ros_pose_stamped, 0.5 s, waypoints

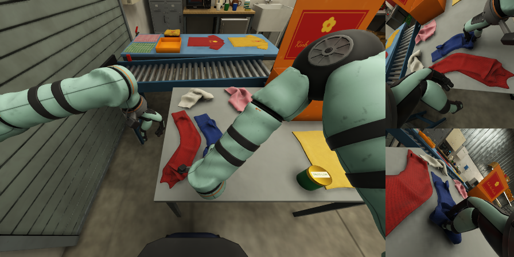R 448 -75 20, 22 -10 -97, 89 -38 25, 1, tips 12 34 105, 18 48 106, 0 47 105. L 475 140 121, -24 24 -94, -66 67 34, 36, tips 13 -15 105, 18 -63 105, 4 -64 105. Base. Head 0 36. Camera 211 1 476, 64 0 -77, 0 -100 0
right_pose: {position: {x: 0.4477, y: -0.0748, z: 0.0198}, orientation: {x: 0.828, y: 0.547, z: 0.067, w: 0.104}}
right_gripper: {position: 0.0013}
right_thumb: {thumb_x: 0.0123, thumb_y: 0.0335, thumb_z: 0.1047}
right_index: {index_x: 0.0179, index_y: 0.0478, index_z: 0.1057}
right_middle: {middle_x: 0.0004, middle_y: 0.0471, middle_z: 0.1050}
left_pose: {position: {x: 0.4749, y: 0.1404, z: 0.1209}, orientation: {x: 0.376, y: -0.910, z: -0.160, w: 0.068}}
left_gripper: {position: 0.0356}
left_thumb: {thumb_x: 0.0131, thumb_y: -0.0153, thumb_z: 0.1046}
left_index: {index_x: 0.0176, index_y: -0.0632, index_z: 0.1051}
left_middle: {middle_x: 0.0038, middle_y: -0.0637, middle_z: 0.1048}
base: {forward: 0.0000, left: 0.0000, turn_left: 0.000}
head: {pan: 0.001, tilt: 0.621}

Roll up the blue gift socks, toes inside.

right_pose: {position: {x: 0.4043, y: -0.0740, z: 0.0244}, orientation: {x: 0.831, y: 0.549, z: 0.047, w: 0.071}}
right_gripper: {position: 0.0000}
right_thumb: {thumb_x: 0.0190, thumb_y: 0.0716, thumb_z: 0.0794}
right_index: {index_x: 0.0159, index_y: 0.0207, index_z: 0.0904}
right_middle: {middle_x: 0.0044, middle_y: 0.0332, middle_z: 0.0979}
left_pose: {position: {x: 0.4752, y: 0.1403, z: 0.1207}, orientation: {x: 0.376, y: -0.910, z: -0.161, w: 0.068}}
left_gripper: {position: 0.0360}
left_thumb: {thumb_x: 0.0131, thumb_y: -0.0148, thumb_z: 0.1042}
left_index: {index_x: 0.0176, index_y: -0.0636, index_z: 0.1054}
left_middle: {middle_x: 0.0032, middle_y: -0.0636, middle_z: 0.1053}
base: {forward: 0.0000, left: 0.0001, turn_left: 0.000}
